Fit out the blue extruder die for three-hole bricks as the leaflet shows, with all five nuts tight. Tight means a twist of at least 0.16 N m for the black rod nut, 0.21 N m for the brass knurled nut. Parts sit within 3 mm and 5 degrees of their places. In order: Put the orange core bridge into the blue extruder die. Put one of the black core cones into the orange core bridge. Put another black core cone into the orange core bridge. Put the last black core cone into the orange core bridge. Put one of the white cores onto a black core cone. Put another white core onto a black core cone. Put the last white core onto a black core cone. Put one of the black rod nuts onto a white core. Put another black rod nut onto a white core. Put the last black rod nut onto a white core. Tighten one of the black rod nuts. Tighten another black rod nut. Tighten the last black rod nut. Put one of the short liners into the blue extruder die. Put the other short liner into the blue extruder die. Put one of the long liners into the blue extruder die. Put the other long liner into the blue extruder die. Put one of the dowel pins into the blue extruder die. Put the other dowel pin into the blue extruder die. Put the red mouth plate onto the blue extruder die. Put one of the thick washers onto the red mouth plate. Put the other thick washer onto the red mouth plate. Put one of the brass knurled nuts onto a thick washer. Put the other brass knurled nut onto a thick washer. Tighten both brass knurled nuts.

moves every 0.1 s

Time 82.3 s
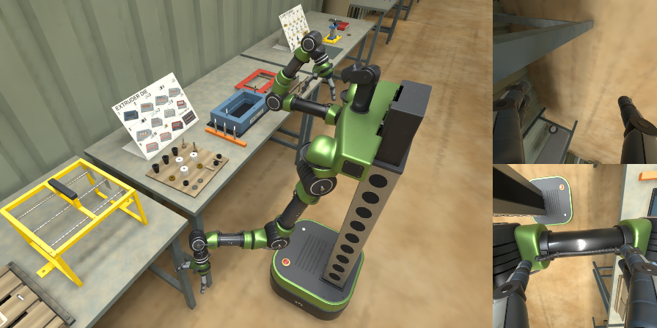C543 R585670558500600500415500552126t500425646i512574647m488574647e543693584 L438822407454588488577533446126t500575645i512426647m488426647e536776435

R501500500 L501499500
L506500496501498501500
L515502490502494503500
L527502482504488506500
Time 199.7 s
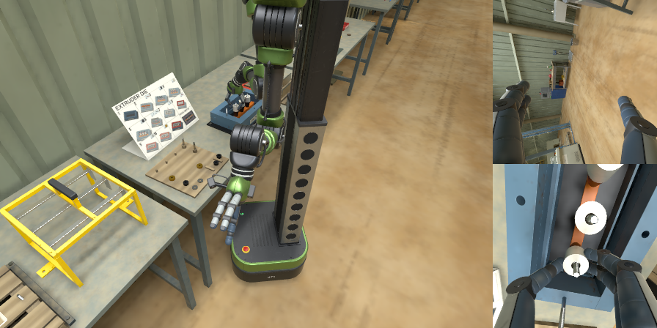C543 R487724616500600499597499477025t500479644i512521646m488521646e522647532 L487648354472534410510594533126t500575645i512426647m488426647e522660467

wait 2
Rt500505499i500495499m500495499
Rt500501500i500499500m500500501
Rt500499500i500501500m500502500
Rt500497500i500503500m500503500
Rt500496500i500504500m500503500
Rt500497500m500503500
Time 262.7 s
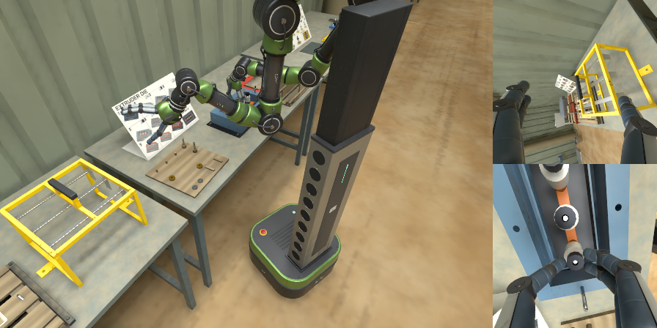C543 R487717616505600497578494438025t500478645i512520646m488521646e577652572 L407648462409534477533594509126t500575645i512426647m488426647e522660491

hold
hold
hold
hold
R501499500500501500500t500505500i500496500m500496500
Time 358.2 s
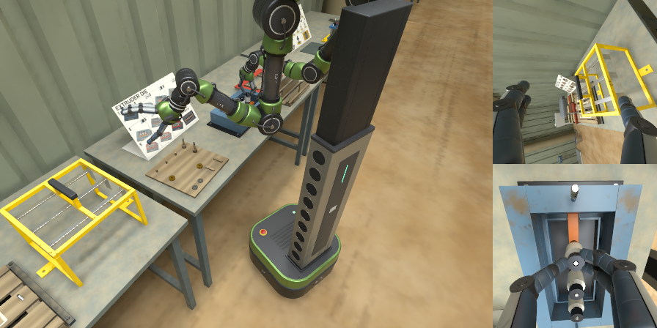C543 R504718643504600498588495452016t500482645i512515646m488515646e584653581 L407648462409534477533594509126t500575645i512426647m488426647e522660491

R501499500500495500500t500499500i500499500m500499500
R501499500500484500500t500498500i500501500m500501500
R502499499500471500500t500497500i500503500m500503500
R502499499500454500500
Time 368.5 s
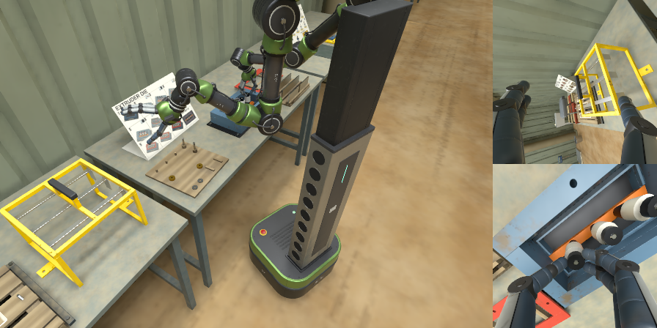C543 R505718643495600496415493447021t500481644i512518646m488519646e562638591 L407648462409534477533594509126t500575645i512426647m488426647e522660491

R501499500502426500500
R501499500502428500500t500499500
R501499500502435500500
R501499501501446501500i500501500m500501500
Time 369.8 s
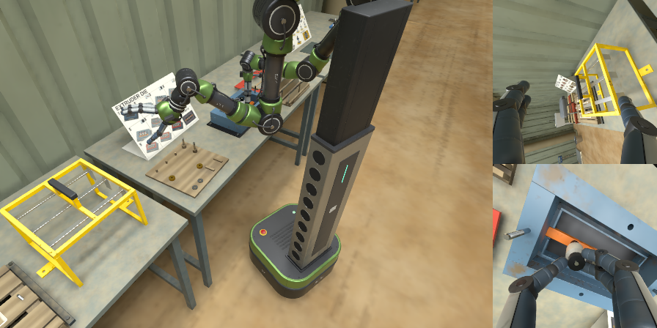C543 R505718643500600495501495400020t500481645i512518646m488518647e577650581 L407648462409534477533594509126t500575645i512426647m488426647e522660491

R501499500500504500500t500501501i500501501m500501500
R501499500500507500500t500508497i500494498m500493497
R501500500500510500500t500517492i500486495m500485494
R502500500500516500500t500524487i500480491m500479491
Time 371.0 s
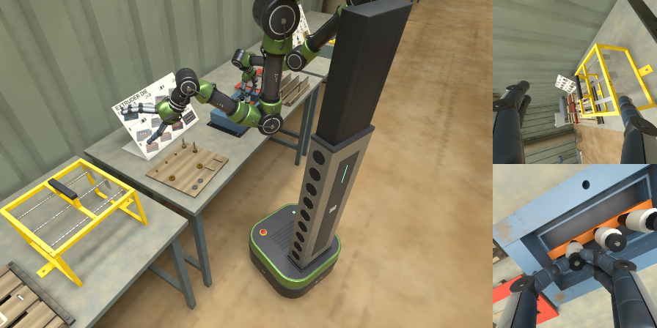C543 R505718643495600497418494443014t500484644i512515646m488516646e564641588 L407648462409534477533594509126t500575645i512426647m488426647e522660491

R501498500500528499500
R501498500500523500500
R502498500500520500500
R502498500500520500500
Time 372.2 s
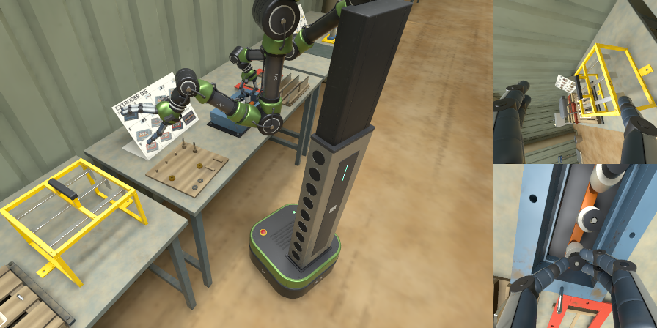C543 R505718642495600501402495518014t500484644i512515646m488516646e557631597 L407648462409534477533594509126t500575645i512426647m488426647e522660491

R501498501500519500500
R502498501500519500500
R502498501500519501500
R502498501500518501500
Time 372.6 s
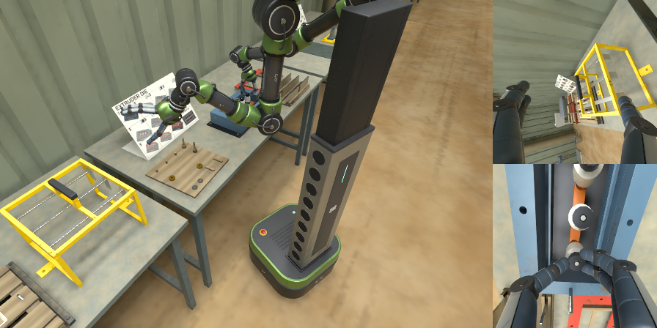C543 R505718642495600502408495538014t500484644i512515646m488516646e556628599 L407649462409534477533594509126t500575645i512426647m488426647e522660491

R502498501500514501500
R502498501500510500500
R502498501500508500500
R502498501500507500500
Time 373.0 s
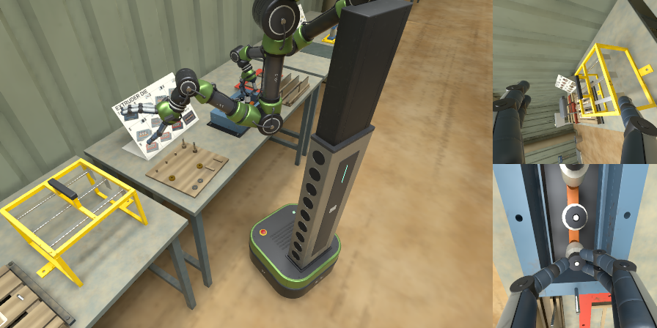C543 R505718642496600503413495549014t500484644i512515646m488516646e555628601 L407649462409534477533594509126t500575645i512426647m488426647e522660491

R502498501500507501500
R502499500500498500500
hold
hold
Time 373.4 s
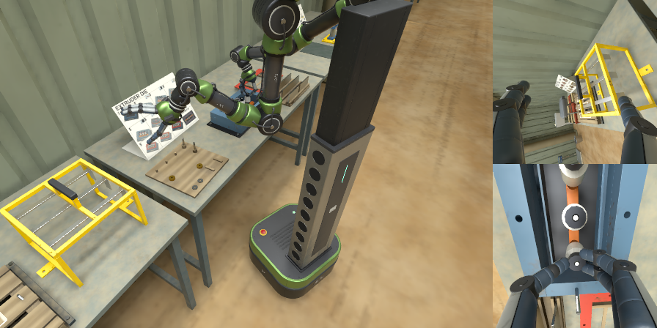C543 R505718642496600503413495548014t500484644i512515646m488516646e555627601 L407648462409534477533594509126t500575645i512426647m488426647e522660491

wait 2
Rt500512495i500489496m500489496
Rt500501500i500499500m500499500
Rt500499500i500501500m500501500
Rt500498500i500502500m500502500
hold
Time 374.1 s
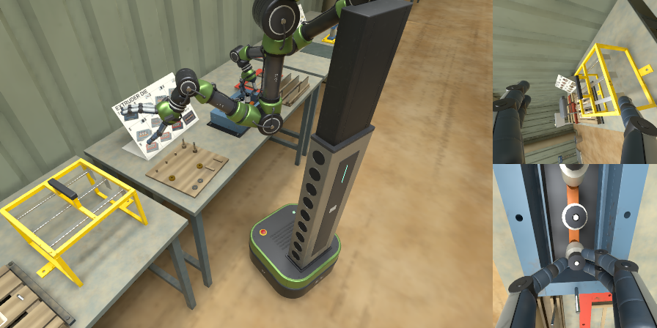C543 R505718642496600503413495548019t500482644i512518646m488518646e555627601 L407649462409534477533594509126t500575645i512426647m488426647e522660491

hold
R502499499500507501500
R502499500500520501500i500499499
R502498500500536502500
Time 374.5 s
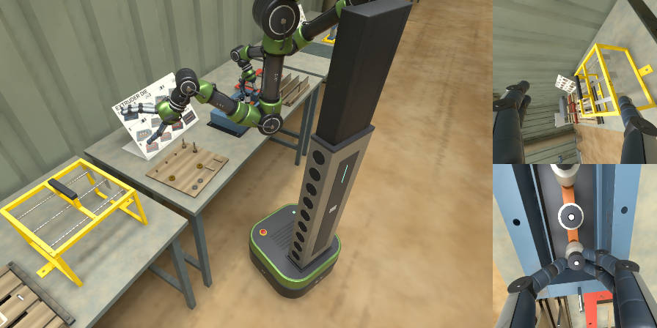C543 R505718642496600504420495559020t500481644i512519646m488519646e556628601 L407649462409534477533594509126t500575645i512426647m488426647e522660491

R501498500500550501500i500499499
R501499499499560501500
R501499499499565501500
R501497499499568501500t500501499
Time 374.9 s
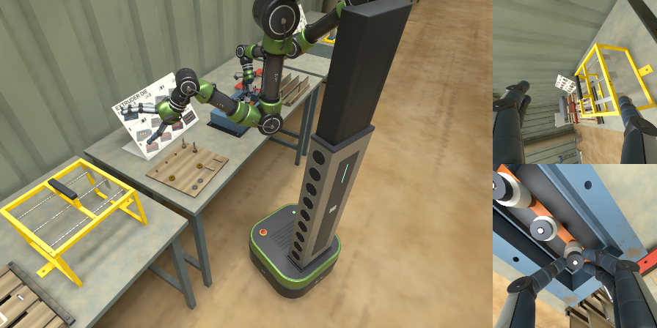C543 R505718642498600506475494597021t500480644i512518645m488519646e561632602 L407648462409534477533594509126t500575645i512426647m488426647e522660491

R501494499499568501500
R501490499499568501500t500502499
R501488499499568501500t500503499
R501487499499564501500
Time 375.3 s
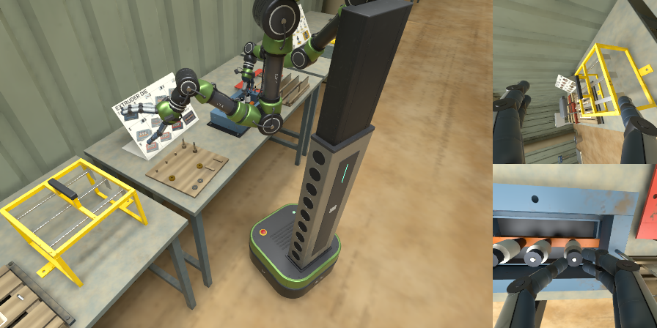C543 R505715642503600505552494585019t500482643i512518645m488519646e572642596 L407648462409534477533594509126t500575645i512426647m488426647e522660491

R501488499499557501500t500501500i500501501m500501500
R501491499499543501500t500498501i500502501m500502500
R501495499499526501500t500497502i500502501
Rt500497502
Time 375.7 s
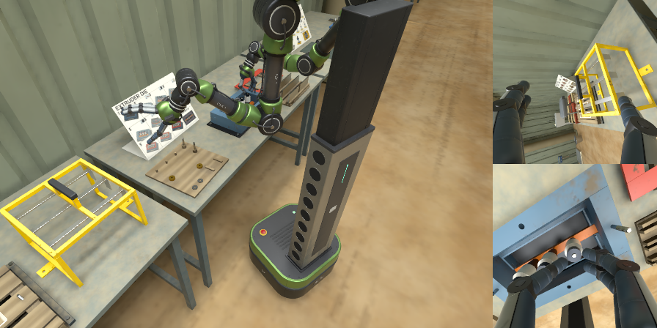C543 R505712642504600502585495553022t500480644i512520646m488520646e579648590 L407648462409534477533594509126t500575645i512426647m488426647e522660491

Rt500498501i500501500
R501499500i500501500
Rt500499500
R502498500t500501500i500499500m500499500
R506494504501503500500t500503499i500497499m500498499
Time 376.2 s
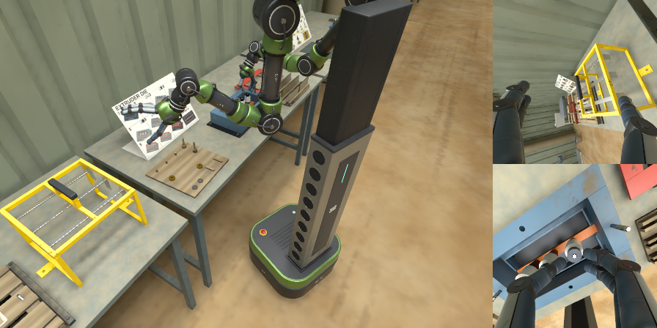C543 R504712642504600502586496552024t500479645i512520646m488520646e579648590 L407648462409534477533594509126t500575645i512426647m488426647e522660491

R512489510500507499500t500501500i500499500m500499500
R524488522500514499500t500504499i500497499m500497499
R536490533500521499500t500499501i500500501m500500501
R544494542500526499500t500503499i500497499m500498499
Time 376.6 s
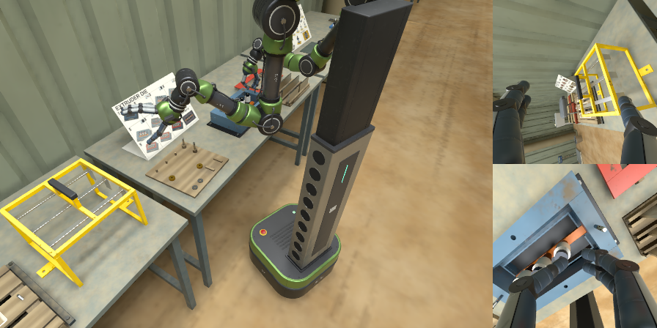C543 R511709648505600502592495540019t500482645i512518646m488518646e582649590 L407649462409534477533594509126t500575645i512426647m488426647e522660491

R548496546500529499500t500498501i500501501m500501501
R550498548500530499500
R550500548501530499500t500498501
R550502548501530499500
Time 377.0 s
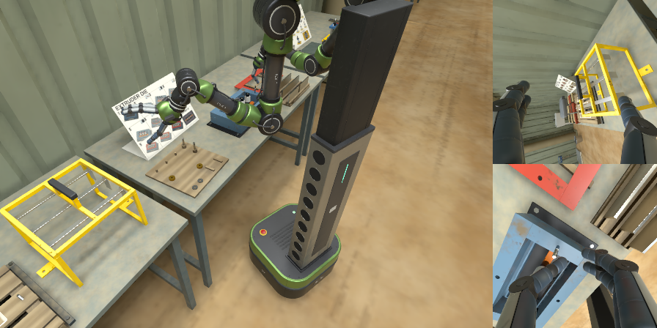C543 R527708664506600500600494506022t500480645i512519647m488519647e589650593 L407648462409534477533594509126t500575645i512426647m488426647e522660491

R549505547501529499500
R549507547500529498500
R548509546500529498500
R545511543500528498500
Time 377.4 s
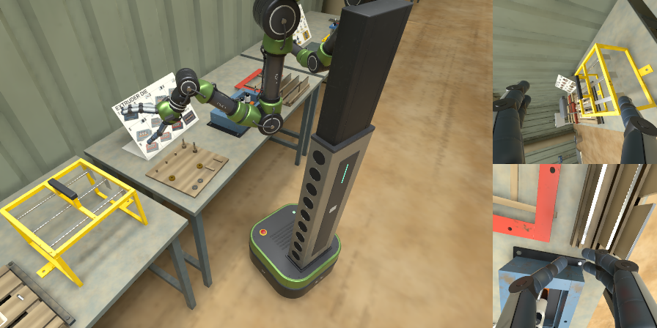C543 R544711680507600497596492472022t500480646i512519647m488519647e593648598 L407648462409534477533594509126t500575645i512426647m488426647e522660491

R540513538501525499500
R529516527501520499500
R518518516501514499500
R509514506501508499500
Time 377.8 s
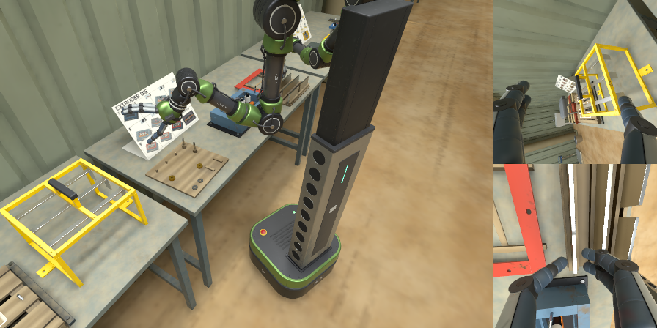C543 R555716690507600495586491449022t500480646i512519647m488519647e595646604 L408648462409534477533594509126t500575645i512426647m488426647e522660491

R503507501501504500500
R501502500
hold
hold
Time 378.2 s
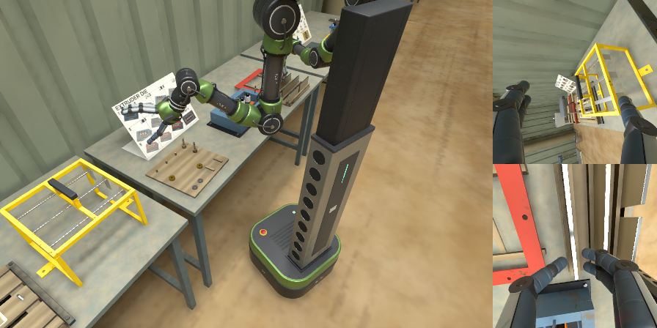C543 R555718691507600495584491446022t500480646i512519647m488519647e595646604 L407648462409534477533594509126t500575645i512426647m488426647e522660491

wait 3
R500499499
hold
hold
R504493496
R510488493
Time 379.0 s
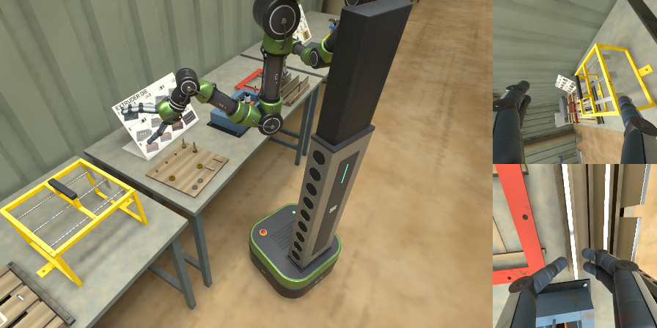C543 R556717690507600495584491446022t500480646i512519647m488519647e595646604 L407648462409534477533594509126t500575645i512426647m488426647e522660491

R523487485
R535491478
R545495472
R548499470
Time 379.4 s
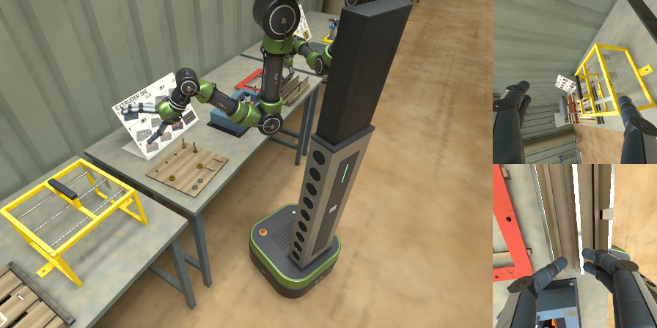C543 R567714683507600496584492446022t500480646i512519647m488519647e601652595 L407648462409534477533594509126t500575645i512426647m488426647e522660491

R545502472
R539505475
R528508482
R519510488
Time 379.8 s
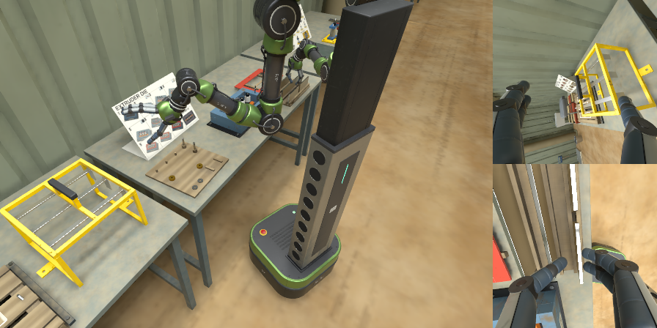C543 R579716675507600496584492446022t500480646i512519647m488519647e607656584 L408648462409534477533594509126t500575645i512426647m488426647e522660491

R510508494
hold
hold
hold
hold
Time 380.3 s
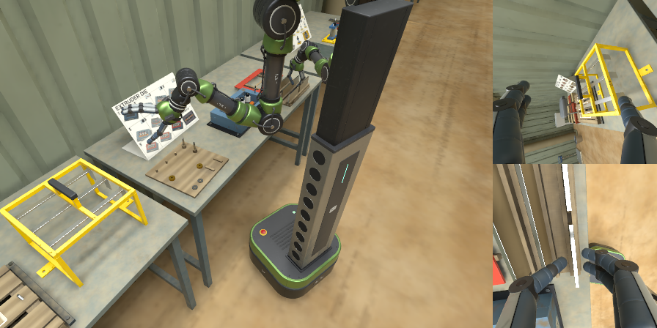C543 R580718675507600495584491446022t500480646i512519647m488519647e607657583 L407648462409534477533594509126t500575645i512426647m488426647e522660491

R501511499
R502521499
R502527499
R501525499
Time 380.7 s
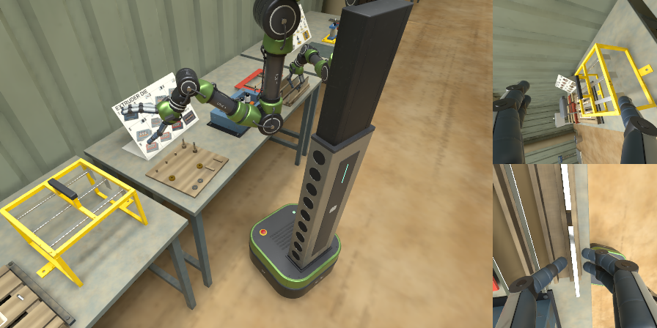C543 R581725674507600495584491446022t500480646i512519647m488519647e607656583 L407648462409534477533594509126t500575645i512426647m488426647e522660491

R501517499
R501509499
hold
hold
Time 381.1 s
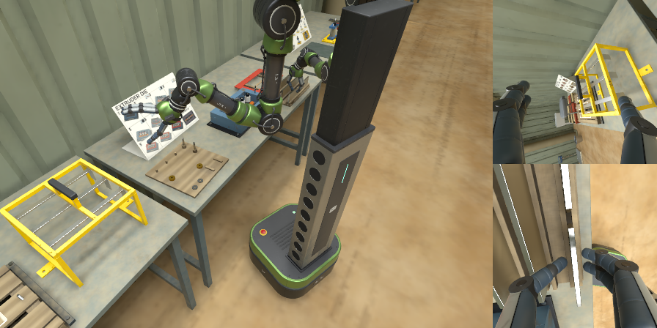C543 R581728674507600495584491446022t500480646i512519647m488519647e607656584 L407648462409534477533594509126t500575645i512426647m488426647e522660491

hold
Rt500504500i500495500m500495500
Rt500505500
Rt500505500i500494500m500494500
Rt500505500i500494500m500494500
